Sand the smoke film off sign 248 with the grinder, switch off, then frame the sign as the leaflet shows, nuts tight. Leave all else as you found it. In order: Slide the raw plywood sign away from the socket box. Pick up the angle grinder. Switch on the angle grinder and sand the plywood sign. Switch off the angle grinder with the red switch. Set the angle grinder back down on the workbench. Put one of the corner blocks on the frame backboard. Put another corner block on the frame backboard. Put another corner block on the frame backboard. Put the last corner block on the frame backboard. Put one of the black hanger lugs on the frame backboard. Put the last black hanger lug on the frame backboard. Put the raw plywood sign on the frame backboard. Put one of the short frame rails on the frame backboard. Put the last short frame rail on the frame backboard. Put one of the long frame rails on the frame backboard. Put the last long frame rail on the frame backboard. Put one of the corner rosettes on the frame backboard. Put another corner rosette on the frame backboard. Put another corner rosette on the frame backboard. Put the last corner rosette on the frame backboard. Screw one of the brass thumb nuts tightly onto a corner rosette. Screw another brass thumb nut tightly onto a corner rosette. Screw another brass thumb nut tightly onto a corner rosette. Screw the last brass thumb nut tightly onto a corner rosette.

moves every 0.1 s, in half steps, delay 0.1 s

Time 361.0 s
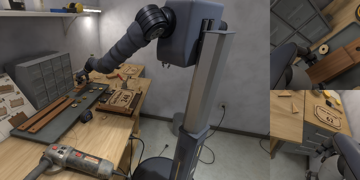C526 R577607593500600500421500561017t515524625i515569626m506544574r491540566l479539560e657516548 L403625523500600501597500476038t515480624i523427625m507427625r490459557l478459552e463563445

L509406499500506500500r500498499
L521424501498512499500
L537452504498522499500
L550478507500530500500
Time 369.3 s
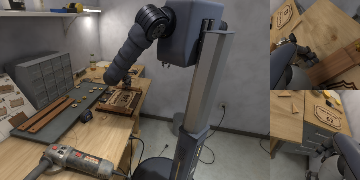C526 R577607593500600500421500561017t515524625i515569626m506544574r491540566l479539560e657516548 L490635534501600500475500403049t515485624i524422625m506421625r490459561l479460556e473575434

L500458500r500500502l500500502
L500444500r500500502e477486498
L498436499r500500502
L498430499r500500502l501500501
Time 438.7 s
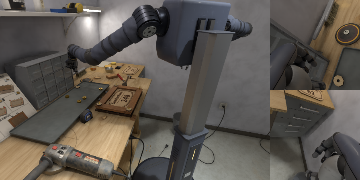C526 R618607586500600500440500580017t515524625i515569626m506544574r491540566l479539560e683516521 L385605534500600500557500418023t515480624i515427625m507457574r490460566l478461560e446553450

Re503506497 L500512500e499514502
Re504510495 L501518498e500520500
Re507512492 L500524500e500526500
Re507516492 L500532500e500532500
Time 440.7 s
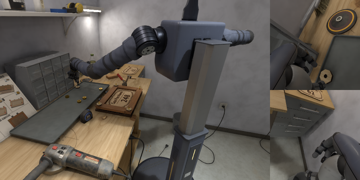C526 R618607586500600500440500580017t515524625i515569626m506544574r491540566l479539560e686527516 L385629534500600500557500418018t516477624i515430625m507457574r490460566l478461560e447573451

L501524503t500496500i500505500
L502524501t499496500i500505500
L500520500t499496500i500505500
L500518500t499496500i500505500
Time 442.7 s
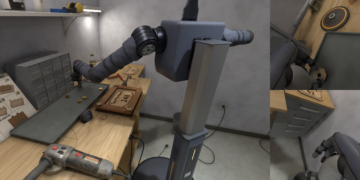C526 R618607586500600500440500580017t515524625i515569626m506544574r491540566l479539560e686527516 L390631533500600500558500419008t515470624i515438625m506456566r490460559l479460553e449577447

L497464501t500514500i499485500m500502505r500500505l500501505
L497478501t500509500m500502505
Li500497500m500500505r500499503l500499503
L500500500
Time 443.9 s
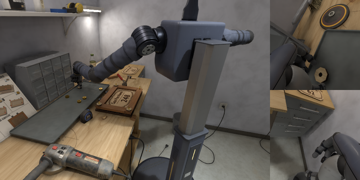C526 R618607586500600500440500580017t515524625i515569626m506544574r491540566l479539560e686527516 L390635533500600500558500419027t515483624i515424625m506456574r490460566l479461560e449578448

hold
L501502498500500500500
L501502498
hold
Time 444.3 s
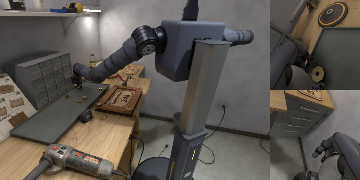C526 R618607586500600500440500580017t515524625i515569626m506544574r491540566l479539560e686527516 L390638533500600500558500418027t515483624i515424625m506456574r490460566l479461560e450578449

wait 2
Lt500491500i500508500
Lt500487500i500512500
Lt500488500i500512500
Lt500498499i500503499
Lt501495498i501507498m500500498r500500498l500500498
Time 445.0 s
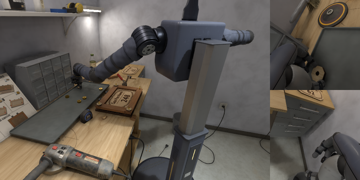C526 R618607586500600500440500580017t515524625i515569626m506544574r491540566l479539560e686527516 L390637533500600500558500418017t515475625i515429626m506456574r490460566l479461560e450578449

Lt501490497i502511497m500500497r500500497
Lm500500497l501500497
Lt501489498i502512498m500500497r500500497
Lm500500497r500500497l501499497
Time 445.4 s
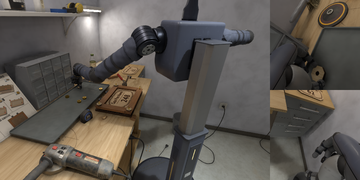C526 R618607586500600500440500580017t515524625i515569626m506544574r491540566l479539560e686527516 L390638533500600500558500418016t515475624i515430625m507456572r490460564l479461558e450578449

Lm500500497
Li501511497m500500497r500500497l500500498
L500500500m500500497l500500498
L500496500m500500497r500499497l500500498
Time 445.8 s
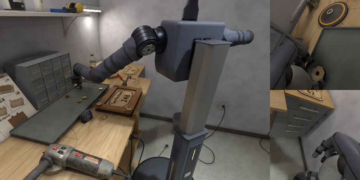C526 R618607586500600500440500580017t515524625i515569626m506544574r491540566l479539560e686527516 L390637532500600500558500418016t515475624i516430626m507456568r490460560l479460555e450578449

L500488500
L500478500m500500497r500499498l500499498
L500468500
L500456500
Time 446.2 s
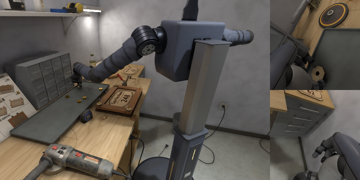C526 R618607586500600500440500580017t515524625i515569626m506544574r491540566l479539560e686527516 L390635532500600500558500418016t515475624i516431625m507456565r490459558l479460553e449578448

L499434502m500499499r499499499l500499499
L498410499
L511404500500502500500
L530416500501506498500
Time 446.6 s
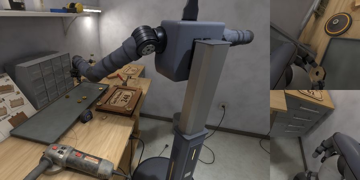C526 R618607586500600500440500580017t515524625i515569626m506544574r491540566l479539560e686527516 L390618532500600500558500418016t515475624i516431625m507455563r490458556l478458551e446574444

L556444498499512497500
L584470498498518499500e499508461
L601488495500520500500e503514456
L608494495501522498500
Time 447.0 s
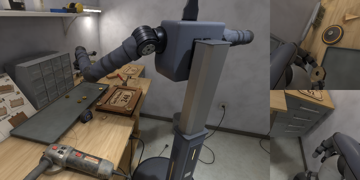C526 R618607586500600500440500580017t515524625i515569626m506544574r491540566l479539560e686527516 L402607532500600500551500414016t515475624i516431625m507455563r490458556l478458551e445574439

L610494494499524497500
L609496496499524497500
L609498496501522498500
L611498497501522498500
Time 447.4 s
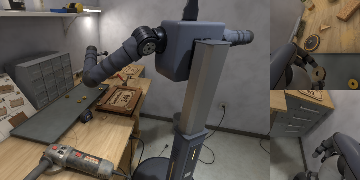C526 R618607586500600500440500580017t515524625i515569626m506544574r491540566l479539560e686527516 L426606531500600500535500406016t515475624i516431625m507455563r490458556l478458551e446578432

L611496497498524499500
L609498496498522499500
L608502495501522498500
L609504496501522498500
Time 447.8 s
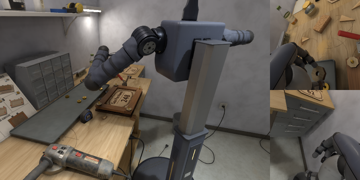C526 R618607586500600500440500580017t515524625i515569626m506544574r491540566l479539560e686527516 L450605530499600500519500402016t515475624i516431625m507455563r490458556l478458551e449581430

L609504496498522499500
L608504495498524499500
L607504497501524498500
L607506497501522498500
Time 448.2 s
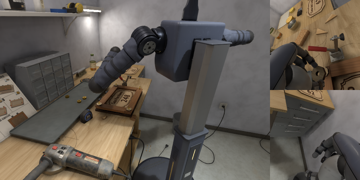C526 R618607586500600500440500580017t515524625i515569626m506544574r491540566l479539560e686527516 L475606529500600500501500400016t515475624i516431625m507455563r490458556l478458551e454586433

L608506495500522500500
L609506496500522500500
L601514497501520498500
L584530498500516500500
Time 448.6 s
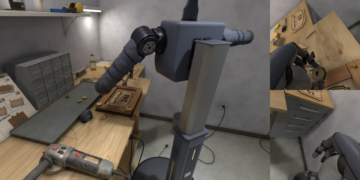C526 R618607586500600500440500580017t515524625i515569626m506544574r491540566l479539560e686527516 L499607528500600500484500401016t515475624i516431625m507455563r490458556l478458551e461591439

L556542496500512500500
L524550498
L503542499
hold
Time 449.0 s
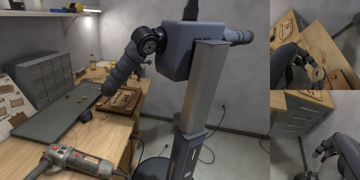C526 R618607586500600500440500580017t515524625i515569626m506544574r491540566l479539560e686527516 L512617528500600500475500403016t515475624i516431625m507455563r490458556l478458551e467596439

L498504499
hold
hold
L509502499t502488497r500499499
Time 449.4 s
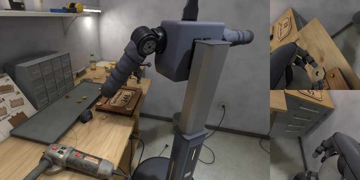C526 R618607586500600500440500580017t515524625i515569626m506544574r491540566l479539560e686527516 L512618528500600500476500403016t515475624i516431625m507455563r490458556l478458551e467596439

L516504497498500499500
L513510498
L506514500
L503518499
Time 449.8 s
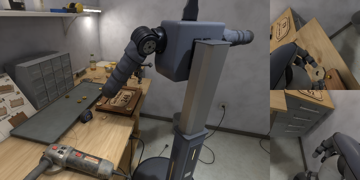C526 R618607586500600500440500580017t515524625i515569626m506544574r491540566l479539560e686527516 L514619528500600499476500403016t516474624i515431625m507455563r490457556l478458551e468597439

L500518500
L498518499
L500518500
L500520500
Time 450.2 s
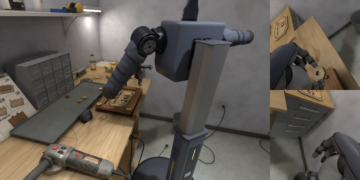C526 R618607586500600500440500580017t515524625i515569626m506544574r491540566l479539560e686527516 L514623528500600499475500403016t516474624i515430625m507455563r490457556l478458551e469597438

L500520500
L501524498
L501530498
L500526500
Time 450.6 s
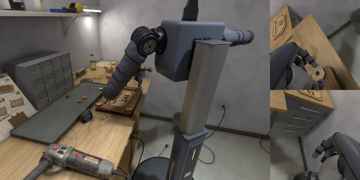C526 R618607586500600500440500580017t515524625i515569626m506544574r491540566l479539560e686527516 L515628528500600499476499403016t516474624i515430625m507455563r490457556l478458551e470598436

L500520500
L500510500
hold
Lt500489498
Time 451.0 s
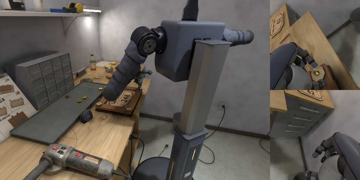C526 R618607586500600500440500580017t515524625i515569626m506544574r491540566l479539560e686527516 L515633528500600499476500403016t516475624i515431625m507455563r490457556l478458551e471599435

hold
Lt500492498i501508498
Lt500497499i500503499
Lt500501500i500499500
Lt500502500i500498500
Lt500503500i500497500
Lt500505500i500496500
Lt500507500i500496500m500501505r500501504l500502504
Lt499507500i500498500m500502507l500501503
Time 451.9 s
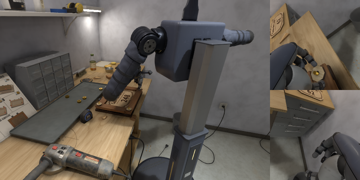C526 R618607586500600500440500580017t515524625i515569626m506544574r491540566l479539560e686527516 L515633528500600499476499403022t516478624i515426625m507455563r490457556l478458551e471599435

Lt499506500m500501509r500502507l501502506
L500490500r500501503l501500503
L500476500m500499504r500500502l500500503
L500456500t500499500r500500502l500500502
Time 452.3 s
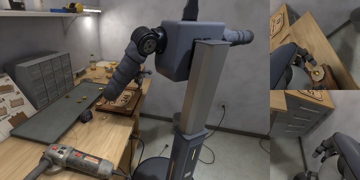C526 R618607586500600500440500580017t515524625i515569626m506544574r491540566l479539560e686527516 L515632527500600499476499403028t515485624i515425625m507457572r490459562l479460556e471598435

L498446499t500498500
L498458499t500497500m500500501r500500502
L500478500r500500502l500500501
hold
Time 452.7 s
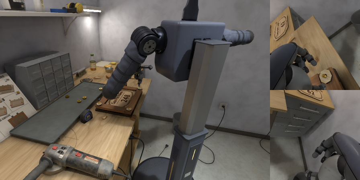C526 R618607586500600500440500580017t515524625i515569626m506544574r491540566l479539560e686527516 L514622527500600500476500403028t515483624i515425625m507456574r490459564l478460558e469597438

hold
L500500500
Ll501501501
Li500499500
Lt500503501i500495501m499500504
Lt500512502i503488502m499498521r500500501
Lt500522501i504478501m498478542
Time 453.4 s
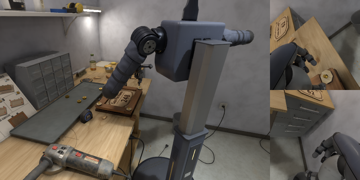C526 R618607586500600500440500580017t515524625i515569626m506544574r491540566l479539560e686527516 L514621528500600499476500403030t515484625i515421626m506457577r490459566l479461560e469597438

Lt500523498i506479499m500445544
Lt500518497i506483497m501447528
Lm502460509
Lm501482500
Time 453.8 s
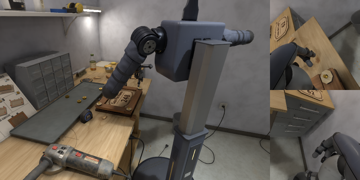C526 R618607586500600500440500580017t515524625i515569626m506544574r491540566l479539560e686527516 L514621528500600499476500403087t515507624i521399626m505411625r490459566l479461560e469597438

hold
hold
L478498490500498500500t500497501i500504501m500504500
L455496478500494500500t500489501i500512501m500512500
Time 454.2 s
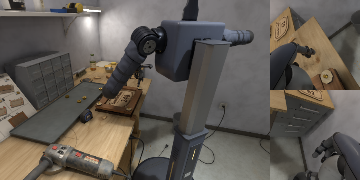C526 R618607586500600500440500580017t515524625i515569626m506544574r491540566l479539560e686527516 L514621528500600499476500403096t515512623i523394624m506394625r490459566l479461560e469597438

L430494465500492500500i500512501m500512500
L409494457500490500500t500487500i500511500m500512500
L400494452500490500500t500489500i500511500m500512500
L400492452500490500500t500487500i500511500m500512500
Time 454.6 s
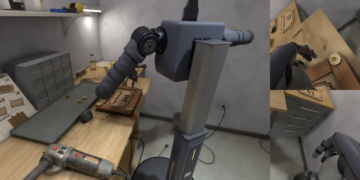C526 R618607586500600500440500580017t515524625i515569626m506544574r491540566l479539560e686527516 L500620521500600500481500402077t515500624i523408626m506407625r490459566l479461560e460592427

L401492455500488500500t500486500i500511500m500512500
L403494455500488500500t500488500i500511500m500512500
L402494453500490500500t500499500i500502500m500503500
L402496453500490500500t500497500i500502500m500502500r500500499l500500499
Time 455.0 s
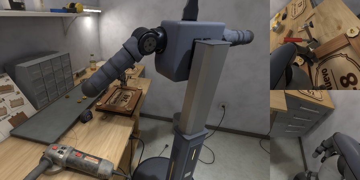C526 R618607586500600500440500580017t515524625i515569626m506544574r491540566l479539560e686527516 L478619510500600500490500401047t515484624i523422626m506422625r490459566l479461560e450579410

L402500453500488500500t500499500i500504500m500503500r500501500
L402502453499488502500t500496500
L401504455497488501500t500499500i500501500m500501500
L401506455498488499500t500494499i500503499m500502499r500500499e478410471
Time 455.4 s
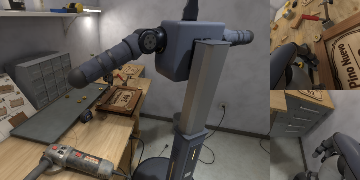C526 R618607586500600500440500580017t515524625i515569626m506544574r491540566l479539560e686527516 L456618500500600500498500400040t515482625i523426626m506426625r490460566l479461559e442560397

L407506457500490500500t500498500i500501500m500501500r500499500e481410481
L415506459500490500500t500497500i500503500m500502500r500499500e483414494
L415506459500490500500t500494499i500504499m500504499r500499498l500499499e494448492
L409508457500490500500t500501500i500499500m501500500r500500501l500500501e513500475
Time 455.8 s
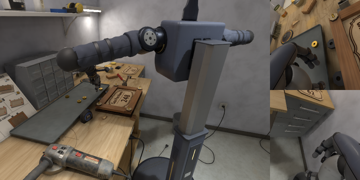C526 R618606586500600500440500580017t515524625i515569626m506544574r491540566l479539560e686527516 L435620490501600500507500400035t515479624i523428626m506428625r490460566l479461559e438540393

L404510454499490502500t500502500m500499500r500500501l500500501e518524472
L403508451499490502500m500498501e515524480
L421514460498492499500
L450522478500494500500
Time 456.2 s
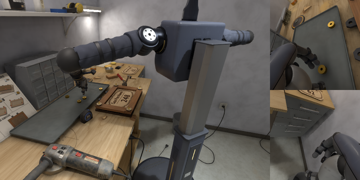C526 R618607586500600500440500580017t515524625i515569626m506544574r491540566l479539560e686527516 L414621480500600500514500401035t515479624i523428625m506428625r490460566l478461560e441542388

L478522490
hold
hold
hold
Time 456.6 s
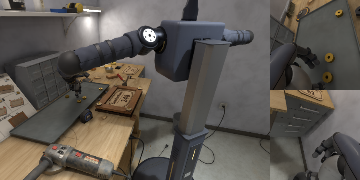C526 R618607586500600500440500580017t515524625i515569626m506544574r491540566l479539560e686527516 L407625477501600500517500401036t515479624i523427626m506428625r490459566l478461560e441544389

L500500500
Le503508499
Le516538491
Le527564488
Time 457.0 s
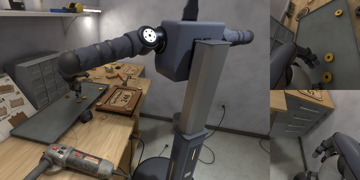C526 R618607586500600500440500580017t515524625i515569626m506544574r491540566l479539560e686527516 L407625477500600500517500401036t515479624i523427626m506428625r490459566l478461560e441544388

Le530570492
Le533570497
Le533570503
Le535568510
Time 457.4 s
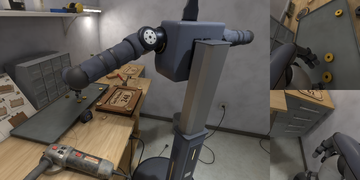C526 R618607586500600500440500580017t515524625i515569626m506544574r491540566l479539560e686527516 L407625477500600500517500401036t515479624i523427626m506428625r490459566l478461560e448559386

Le528554512
hold
hold
hold
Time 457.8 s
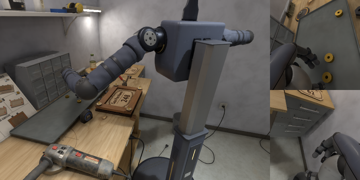C526 R618607586500600500440500580017t515524625i515569626m506544574r491540566l479539560e686527516 L407625477501600500517500401036t515479624i523427626m506428625r490459566l478461560e454570388

L500502500
L500512500500498500500
L500524500
L500536500500496500500
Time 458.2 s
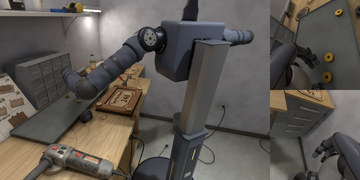C526 R618607586500600500440500580017t515524625i515569626m506544574r491540566l479539560e686527516 L407626477500600500517500402036t515479624i523427626m506428625r490459566l478461560e454570388

L500544500499494502500
L498534499
L500522500
L500516500
